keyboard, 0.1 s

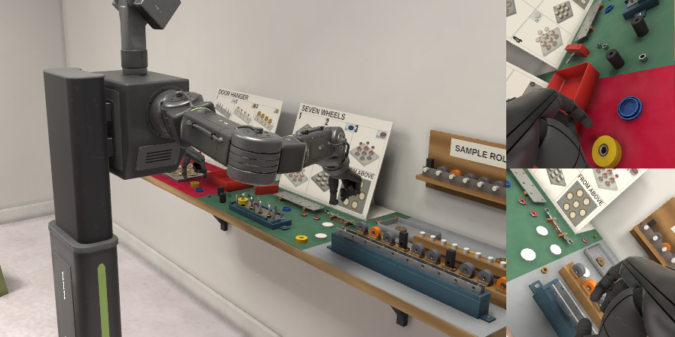R 216 486 1441, 0 100 0, 60 0 80, 12, tips 14 22 91, 14 57 92, 5 36 62, -9 34 55, -18 33 50. L -199 610 2085, 1 100 0, -99 1 15, 35, tips 13 -7 104, 13 -72 105, 5 -37 62, -9 -34 56, -18 -33 50. Base. Camera 640, 0 27 96, 100 -1 0

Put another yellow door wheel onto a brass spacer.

-
